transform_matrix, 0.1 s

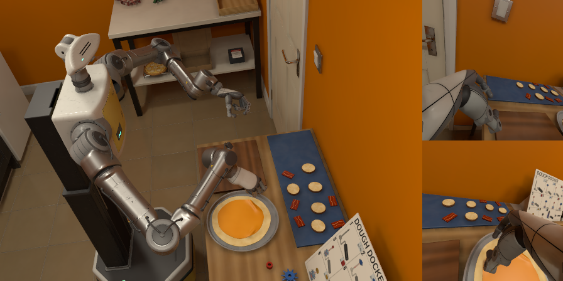R 621 -232 87, 14 21 -97, 84 -54 0, 17, tips 16 28 123, 17 74 124, 7 47 80, -11 43 71. L 612 147 134, 16 -75 -64, -98 -21 0, 17, tips 16 -27 123, 18 -74 124, 7 -47 80, -11 -43 71. Base. Camera 554 -1209 1330, -5 71 -70, 99 -5 -12
right matrix: 0.525 0.840 0.138 0.621 0.813 -0.542 0.213 -0.232 0.254 0.000 -0.967 0.087; gripper: 0.017; thumb: 0.016 0.028 0.123; index: 0.017 0.074 0.124; middle: 0.007 0.047 0.080; ring: -0.011 0.043 0.071
left matrix: 0.137 -0.978 0.158 0.612 -0.630 -0.209 -0.748 0.147 0.764 0.003 -0.645 0.134; gripper: 0.017; thumb: 0.016 -0.027 0.123; index: 0.018 -0.074 0.124; middle: 0.007 -0.047 0.080; ring: -0.011 -0.043 0.071
base: 0.000 0.000 0.000

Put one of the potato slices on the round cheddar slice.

right matrix: 0.525 0.840 0.138 0.620 0.813 -0.542 0.213 -0.231 0.253 0.000 -0.967 0.087; middle: 0.006 0.047 0.079
left matrix: 0.137 -0.978 0.158 0.612 -0.630 -0.209 -0.748 0.148 0.765 0.003 -0.644 0.134; index: 0.017 -0.074 0.124; middle: 0.006 -0.047 0.080
base: 0.001 -0.002 0.004
